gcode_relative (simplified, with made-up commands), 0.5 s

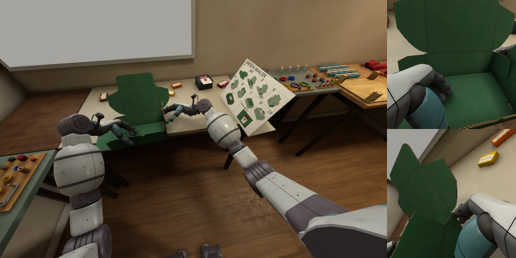R 761 58 62, -33 91 -25, 92 26 -28, 119, tips 22 -9 152, 30 131 153, 6 130 155. L 659 250 40, -19 -59 -78, -95 -7 29, 83, tips 21 -2 153, 30 -109 155, 8 -103 153. Base. Head -10 50. Camera 174 -14 618, 63 -11 -77, -17 -98 0

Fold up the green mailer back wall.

T1 G91 G1 X-10.6 Y7.2 Z29.9 A-1.2 B7.9 C-2.9 S118.0
T1 M100 (index) -0.3 -0.9 0.0
T2 G91 G1 X0.0 Y0.0 Z0.0 A0.0 B0.0 C0.0 S82.1
